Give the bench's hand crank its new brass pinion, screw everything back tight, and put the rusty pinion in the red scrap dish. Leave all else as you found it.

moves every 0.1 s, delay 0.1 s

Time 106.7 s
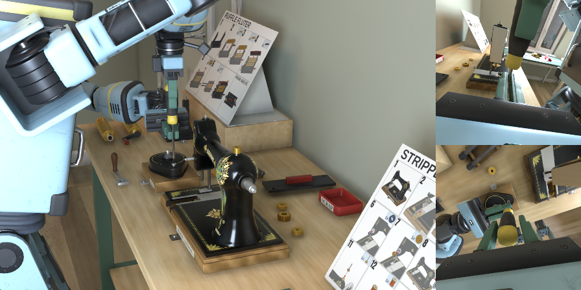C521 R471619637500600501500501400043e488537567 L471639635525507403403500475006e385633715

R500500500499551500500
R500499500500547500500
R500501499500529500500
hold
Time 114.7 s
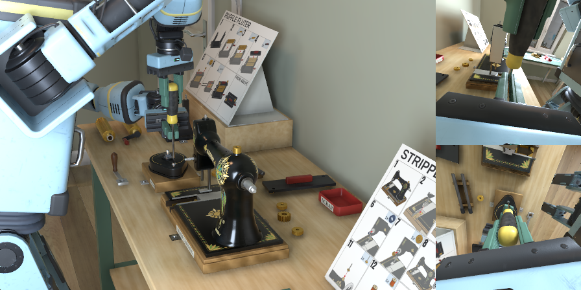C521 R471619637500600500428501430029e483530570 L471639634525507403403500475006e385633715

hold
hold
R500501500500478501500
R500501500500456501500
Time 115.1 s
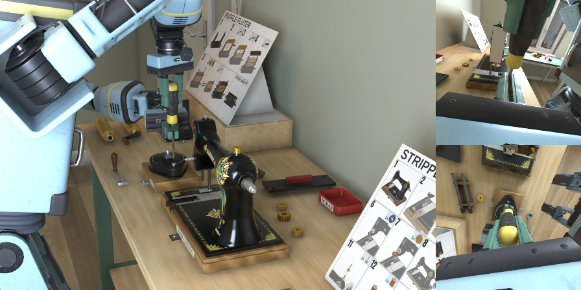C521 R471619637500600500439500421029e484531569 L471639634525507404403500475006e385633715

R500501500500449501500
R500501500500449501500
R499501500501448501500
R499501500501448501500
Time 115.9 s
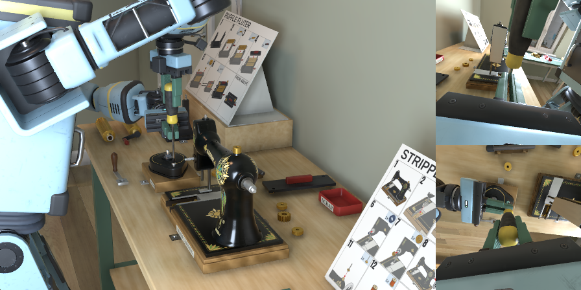C521 R471619637501600500579499439029e492544566 L471639634525507404403500475006e385633715

R499501501500448501500
R499501500500448502500
R499501500501449502500
R499501500501449502500e505510498
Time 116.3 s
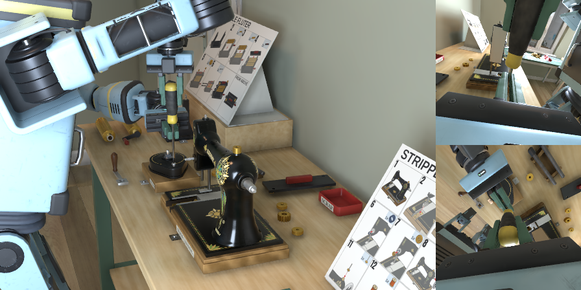C521 R471619637501600499599499513029e494549566 L471639634525507404403500475006e385633715

R499501500500448502500
R499501500500448502500
R499501500500448502500
R499501500500452502500
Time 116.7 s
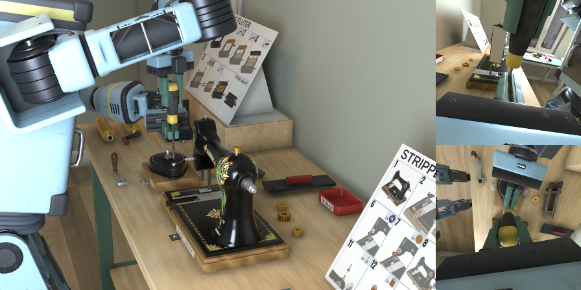C521 R471619637501600500561500579029e495553566 L471639635525507403403500475006e385633715

R499501500500470501500
R499501500500490501500
hold
hold
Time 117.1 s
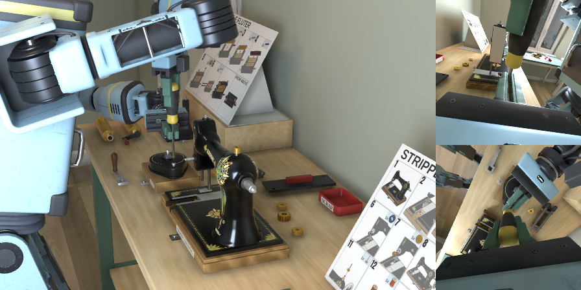C521 R471619637501600500537500593029e496555566 L471639634525507403403500475006e385633715

L500500500500500500524
hold
hold
hold
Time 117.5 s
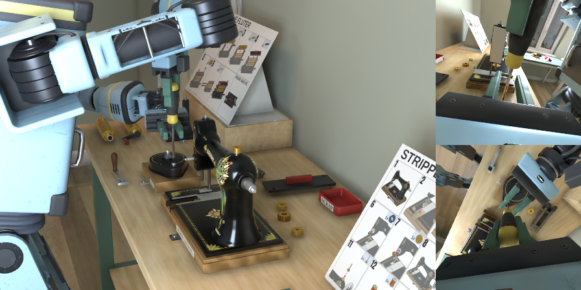C521 R471619637501600500537500593029e496555566 L471639634525507404403500475030e385633715

R499500500 L499500502500500500540
R499495500 L497499510501500500540
R498487499 L495500518503500501540
R495477493499498502500e498486493 L495502518509500503540
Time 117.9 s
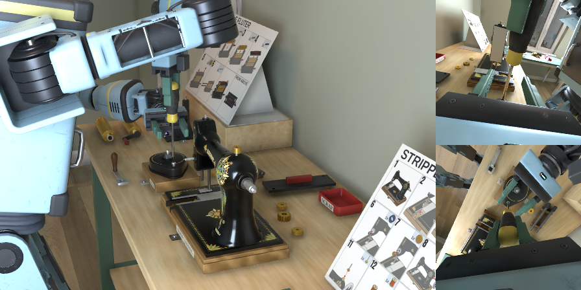C521 R470617637500600500537500593029e496554565 L470639639525509404403500474072e383631718

R491473485499496503500 L497505514516500505538
R482479471499493505500 L498506509519500506500
R474490458498490508500 L498507506520500507500
R470494453498488509500 L499506505520499506500
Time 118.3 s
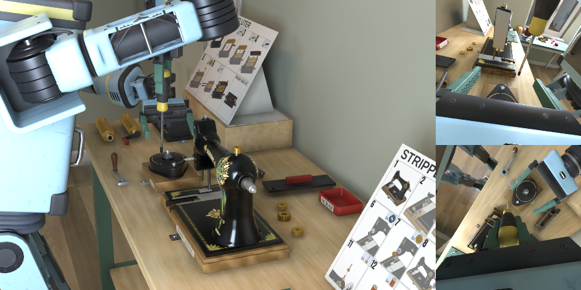C521 R463608625493600498527504596029e497550556 L469641643523536410403498474110e386620726

R471495452498489509500 L499506504520499506500e516477512
R476496450497494508500 L498506504520500506500
R483496447497499507500e502501457 L498505505520499506500
R495497446497507504500e498499449 L499505504520499506500
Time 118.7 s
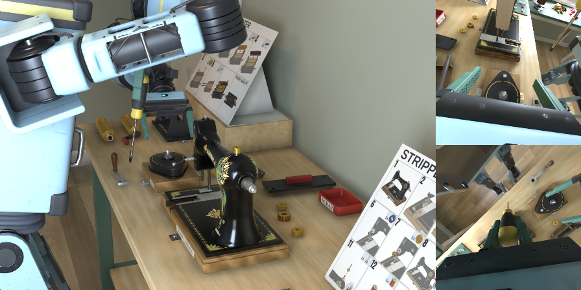C521 R453606603482598494516509598029e500552539 L468644645520563425404497472110e393612729

R505498446496515502500e494501441 L499505503520499506500
R511499447495520500500e490503436 L499505503520499506500
R516500448494523499500e484505436 L499504504520498506500
R518500448494524498500e477506435 L499504504520498506500
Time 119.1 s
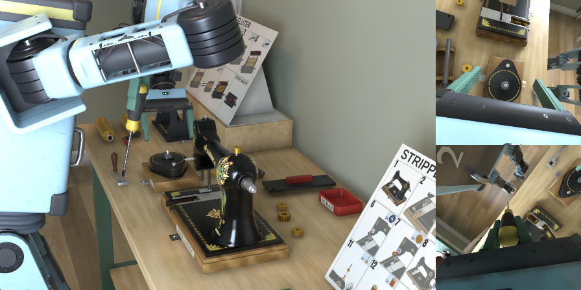C521 R457606579479598493543515589029e495553511 L467646647514585448405497469110e404609728

R518500448494524498500e471509436 L499504504519499505500
R518500448494524498500e466512439 L499503504519499505500
R518500447494524498500e461516443 L498503503520499506500
R518500448494524498500e458518449 L498502503520499505500
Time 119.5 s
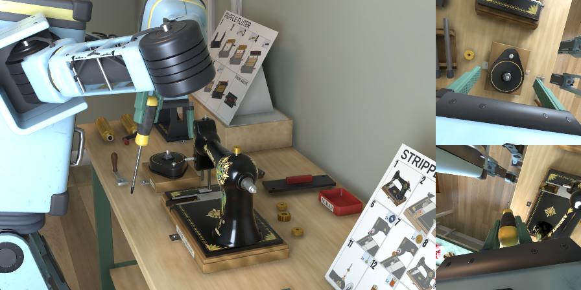C521 R465606557479598493572520567029e481559484 L467648648506597476406498467110e417606723

R518499448494524498500e455519455 L499501503519499505500
R518500448494524498500 L499501503515499504500
R518500447494524498500 L499501502510499502500
R518500448494523498500 L499501501505499502500
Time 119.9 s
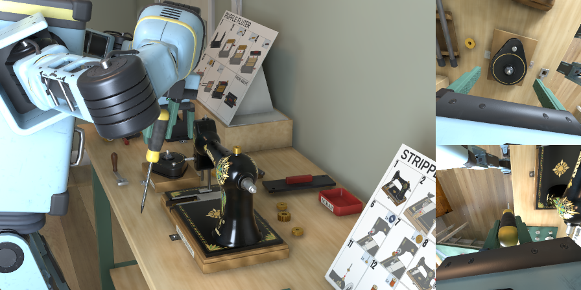C521 R473606534479598493591522536029e461568466 L466649649501600498406500465110e427604716

R517500451494522498500 L500500501502500501500
R514500461495518498500
R511500471497513499500
R506500484498508499500
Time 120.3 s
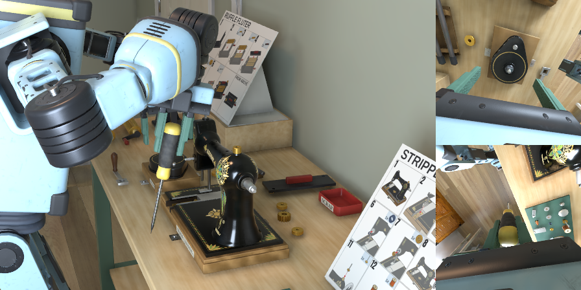C521 R479606516479598493597522509029e448573460 L466649650500600500406500465110e428604716

hold
hold
hold
hold
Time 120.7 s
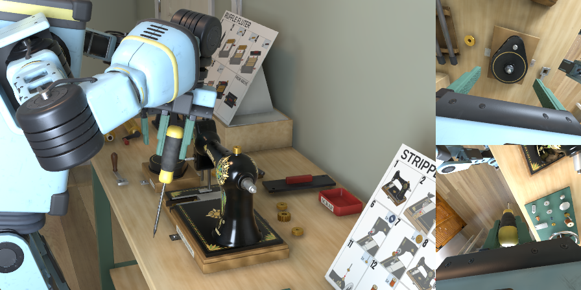C521 R479606515480598493598521506029e447573459 L466649650500600500406500465110e428604716

L499510500
L498521500
L498527501
L499528501
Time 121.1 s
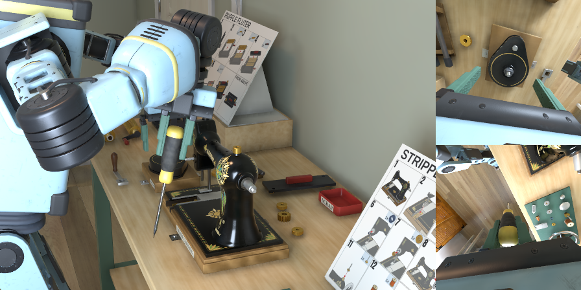C521 R479606515479598493598521506029e447573459 L466656650500600500406500465110e426607716

L499526501
L499520500
L500510500
L500503500
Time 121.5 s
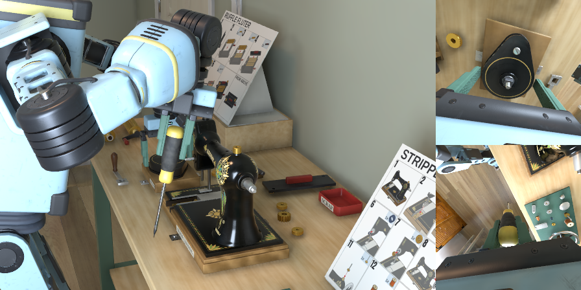C521 R479606515480598493598521506029e447573459 L465665650500600500406500465110e424611715

hold
L500500500500500500460
L500500500500500500460
L500500500500500500460
L500500500500500500490
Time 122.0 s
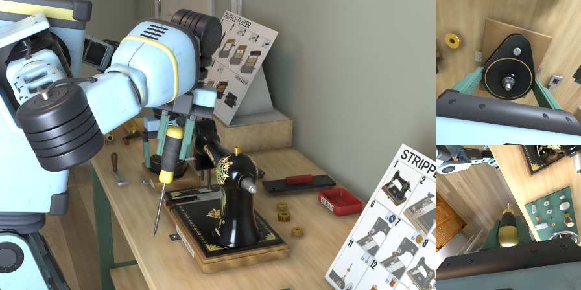C521 R479606515479598493598521506029e447573459 L465665650500600500406500465100e424611715

L500499500500500500490
L500497500500500500490
R500499500 L500494500
L500493500
L500494500
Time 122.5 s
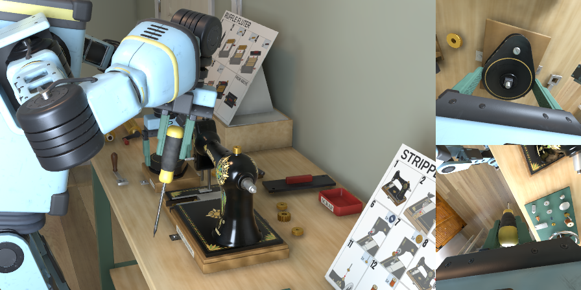C521 R479606515480598493598521506029e447573459 L465663650500600500406500465100e424610715

L500495500
hold
hold
hold
L500490500
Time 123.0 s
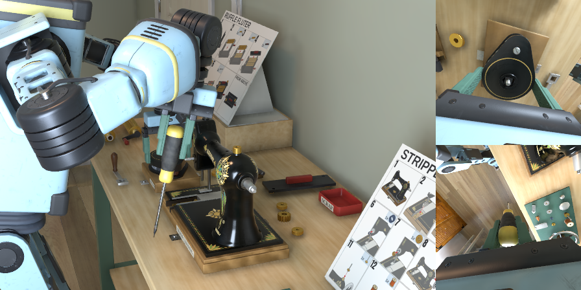C521 R479606515480598493598521506029e447573459 L465662650500600500406500465100e425610715

L500479501
L499470508
L496468518
L493478533
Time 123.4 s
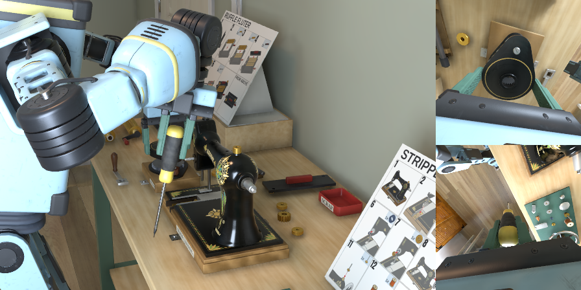C521 R479606515479598493598521506029e447573459 L465652652500600500406500465100e424604719

L491490547
L489497552
L489500552
L489505551
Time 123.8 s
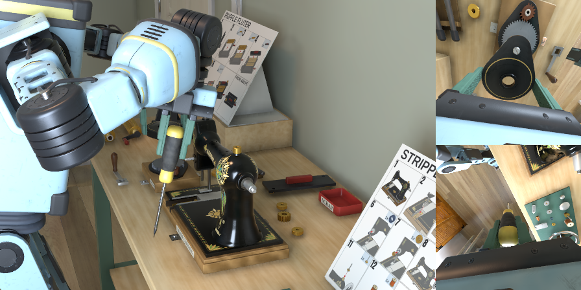C521 R479606515479598493598521506029e447573459 L460648673500600500406500465100e407598731

L490511549
L492525537
L495539524
L497544511
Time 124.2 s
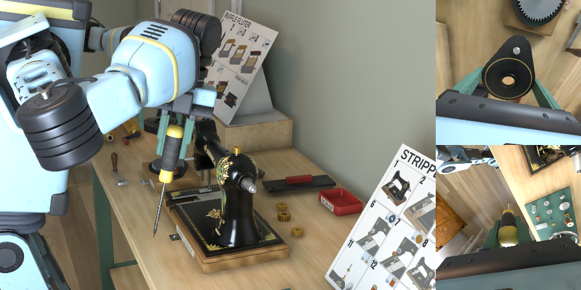C521 R479606515480598493598521506029e447573459 L456657691500600500406500465100e393597735

L499540503
L500529499
L500518499
L500508500
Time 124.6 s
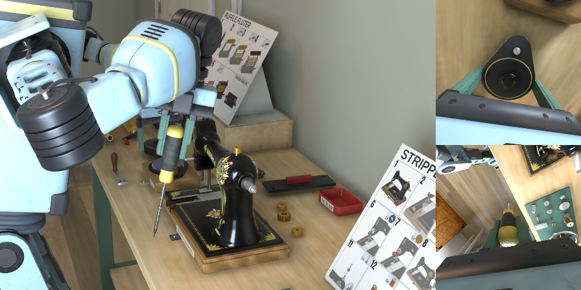C521 R479606515479598493598521506029e447573459 L456672693500600500406500465100e393602734

L500503500500500500510
hold
hold
hold
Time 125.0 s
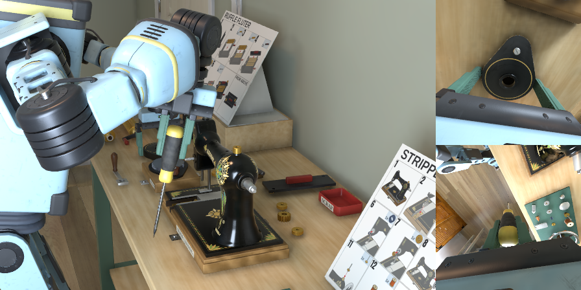C521 R479606515479598493598521506029e447573459 L456674693500600500406500465110e393603734

hold
hold
L499490500
L500478500500500500460
L501467500500500500460
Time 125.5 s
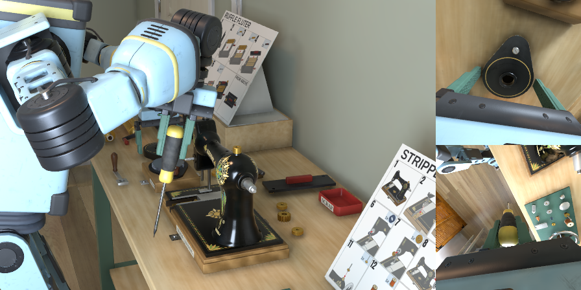C521 R479606515479598493598521506029e447573459 L456669693500600500406500465100e392601734

L501461497500500500460e504483505
L504464484500500500460
L508471469500500500471
L511482458
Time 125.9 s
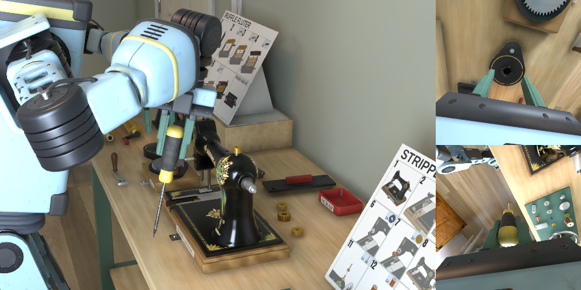C521 R479606515480598493598521506029e447574459 L458654686501600500406501465043e398597735

L512492453
L512498451
L512499451
R500500500 L512499451
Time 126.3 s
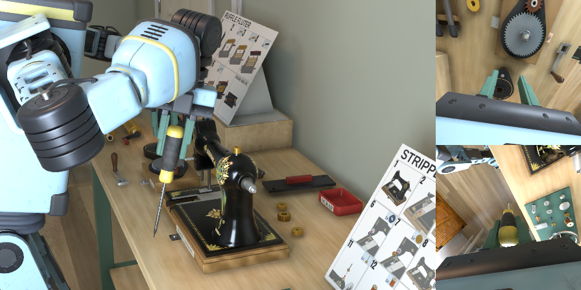C521 R479606515479598493598521506029e447574459 L463651664500600500406500465042e416603725

L512498451
L511498452
L511499455
L508499464
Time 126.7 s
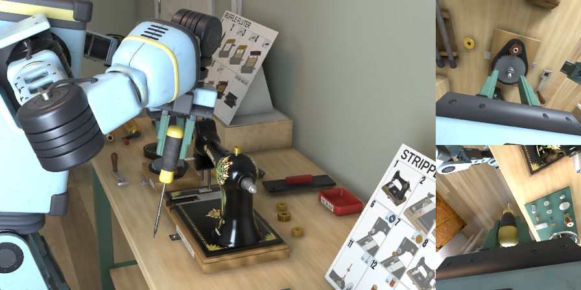C521 R479606515479598493598521506029e447574459 L469651643500600500406500465042e432607710

L505499475
L503500488
hold
hold
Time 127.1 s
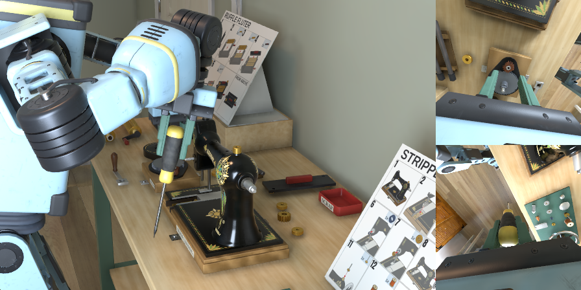C521 R479606515479598493598521506029e447574459 L470651637500600500406500465042e437607705

hold
L500508500
L500518500
L499525500
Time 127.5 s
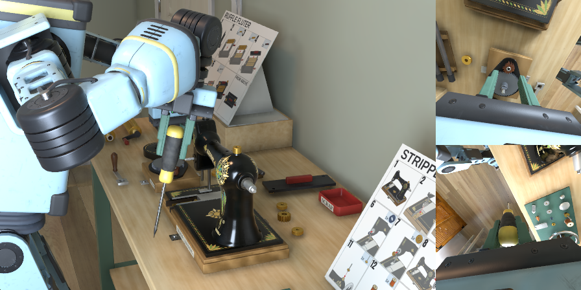C521 R479606515479598493598521506029e447574459 L470655637500600500406500465042e436609705

L499527500
L500524500
L500517500
L500509500
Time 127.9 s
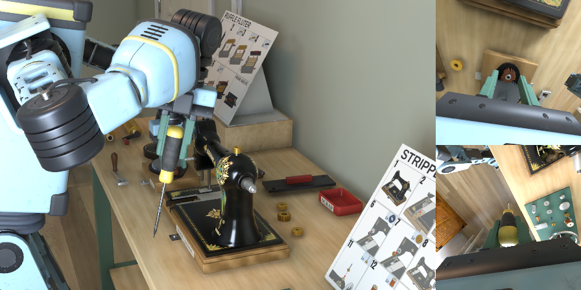C521 R479606515479598493598521506029e447574459 L470665637500600500406500465042e433613704

hold
hold
L500500500500500500460
L500500500500500500460
L500500500500500500460
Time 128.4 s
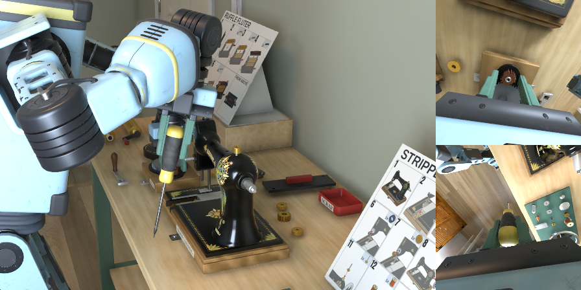C521 R479606515480598493598521506029e447574459 L470665637500600500406500465034e433614704

hold
hold
hold
L500493500
L500486500500501500500
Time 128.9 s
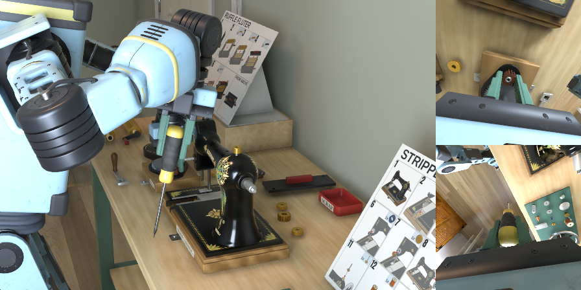C521 R479606515479598493598521506029e447574459 L470665637500600500406500465026e433613705

L500479500500507499500
L503476501501514498500
L515475503502524496500
L529478506504532495500
